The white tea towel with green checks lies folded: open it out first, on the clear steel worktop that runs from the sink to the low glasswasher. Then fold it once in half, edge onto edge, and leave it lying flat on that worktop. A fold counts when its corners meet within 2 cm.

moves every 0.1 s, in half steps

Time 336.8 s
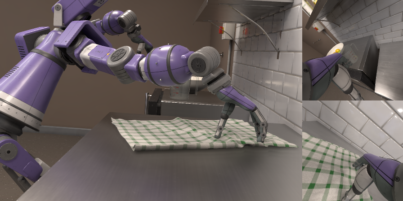C508 R563553479501600496599498484096t515490624i521602625m504599626r487601622e481512528 L492516673500600500425500434096t515512623i521394624m504394625r487393622e424478713

R503500499r500506500
R504500500t500498499
Rt500502501
Rt499504501
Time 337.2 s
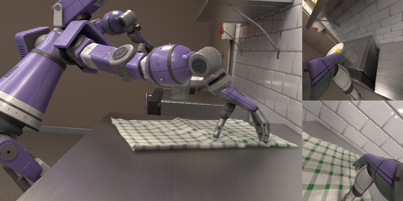C508 R563553478502600496599498484096t516485622i521604625m504606626r487607622e482511528 L492516673500600500425500434096t515512623i521394624m504394625r487393622e424478713

hold
hold
R500500500500498500500
hold
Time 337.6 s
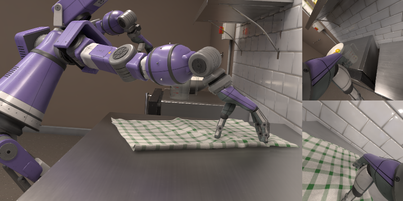C508 R563553478502600496599498485096t515488623i521604625m504606626r487607622e482511528 L492516673500600500425500434096t515512623i521394624m504394625r487393622e424478713

hold
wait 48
R496472502
R492444509
R482432529
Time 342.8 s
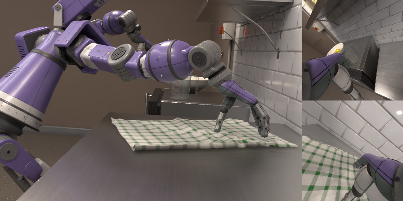C508 R562547479502600496599498485096t515488623i521604625m504606626r487607622e481511527 L492516673500600500425500434096t515512623i521394624m504394625r487393622e424478713

R474434547502498501500
R464434560502496501500
R459436567502496501500
R454442575503496502500
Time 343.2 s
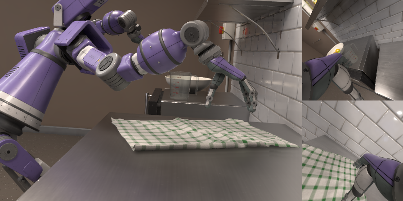C508 R555533491502600496599497487096t515488623i521604625m504606626r487607622e472519523 L492516673500600500425500434096t515512623i521394624m504394625r487393622e424478713

R451452580503496502500
R450462586503496502500e469524490
R448470590503496502500
R447474592503496502500
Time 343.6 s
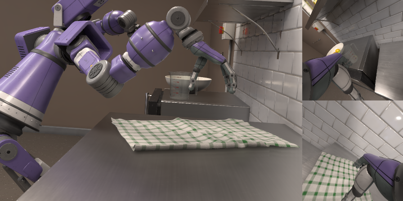C508 R546525507502600497599498489096t515488623i521604625m504606626r487607622e465525521 L492516673500600500425500434096t515512623i521394624m504394625r487393622e424478713

R448474590503494502500e483514497
R448474590e478494489
R449476588503496502500e471478482
R448476590505494503500e466470479
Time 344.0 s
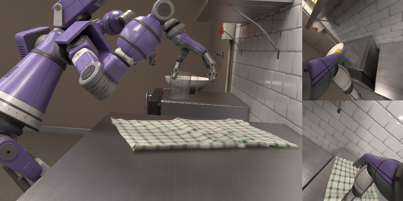C508 R533518528502600498600498491096t515488623i521604625m504606626r487607622e460525519 L492516673500600500425500434096t515512623i521394624m504394625r487393622e424478713

R448476590e472462481
R464484563e484470488
R485494528e496484495
hold
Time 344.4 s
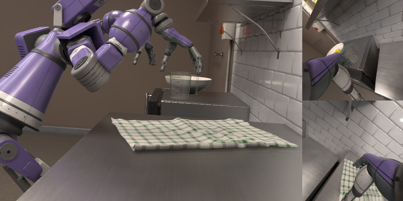C508 R525514541501600499600499493096t515488623i521604625m504606626r487607622e456519516 L492516673500600500425500434096t515512623i521394624m504394625r487393622e424478713

R502500501502498501500
hold
hold
R500502500
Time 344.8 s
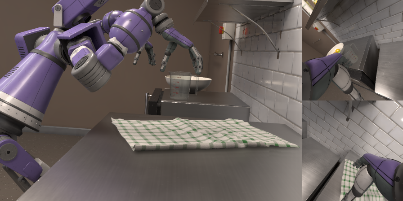C508 R525514541500600500600500494096t515488623i521604625m504606626r487607622e456519516 L492516673500600500425500434096t515512623i521394624m504394625r487393622e424478713

hold
hold
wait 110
L505514477492516498500
L512526453485534493500
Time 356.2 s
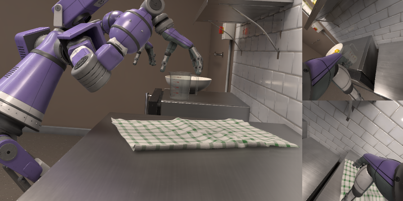C508 R525515541500600500600500494096t515488623i521604625m504606626r487607622e456519516 L493517671501600498422499438096t515512623i521394624m504394625r487393622e424479714

L514532446484540492500
L513532447483540494500
L514532446481542493500e501544514
L513530447481540493500e502544513
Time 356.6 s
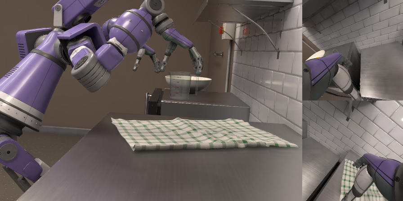C508 R525514541500600500600500494096t515488623i521604625m504606626r487607622e456519516 L496524659503599484406497465096t515512623i521394624m504394625r487393622e425489716

L513532447481540493500e506550506
R500500500 L514534446481540493500e509554501
L514532446481540493500e507556500
L514530446482540491500e508552495
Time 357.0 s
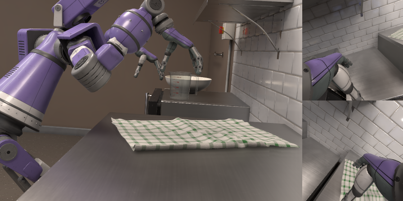C508 R525514541500600500600500494096t515488623i521604625m504606626r487607622e456519516 L499530646501595470400499495096t515512623i521394624m504394625r487393622e426499717

L514534446482540491500
L515534444481540493500
L517532445481540493500
L516532447484540492500
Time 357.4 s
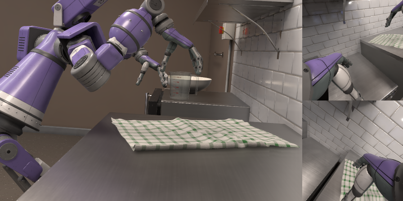C508 R525514541500600500600500494096t515488623i521604625m504606626r487607622e455519516 L502537634495591458403506525096t515512623i521394624m504394625r487393622e429511713

L515534444484542492500
L515530448483538494500
L510520469489522495500
L502508489495508497500
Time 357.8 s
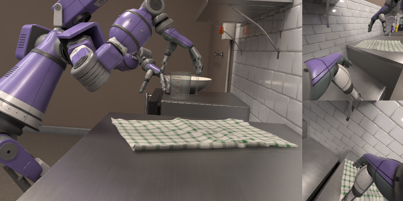C508 R525515541500600500600500494096t515488623i521604625m504606626r487607622e455519516 L505543624486586450413513547096t515512623i521394624m504394625r487393622e433521705

hold
hold
hold
hold
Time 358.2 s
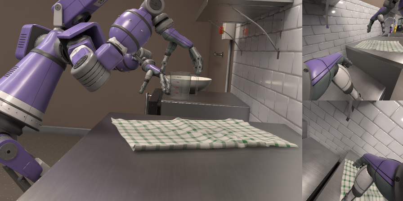C508 R525514541500600500600500494096t515488623i521604625m504606626r487607622e455519516 L504543623487586450413514548096t515512623i521394624m504394625r487393622e433522705

hold
hold
hold
hold
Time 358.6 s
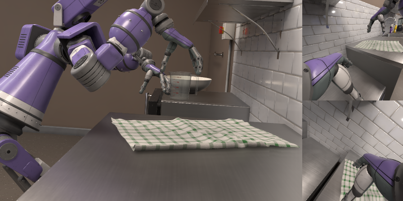C508 R525514541500600500600500494096t515488623i521604625m504606626r487607622e455519516 L504543623487586450413514548096t515512623i521394624m504394625r487393622e433522705

hold
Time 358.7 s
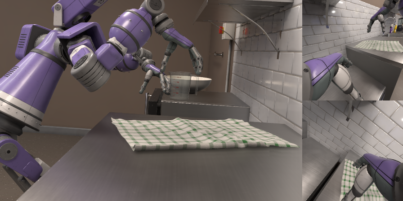C508 R525514541500600500600500494096t515488623i521604625m504606626r487607622e455519516 L504543623487586450413514548096t515512623i521394624m504394625r487393622e433522705

hold
hold
hold
hold
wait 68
done
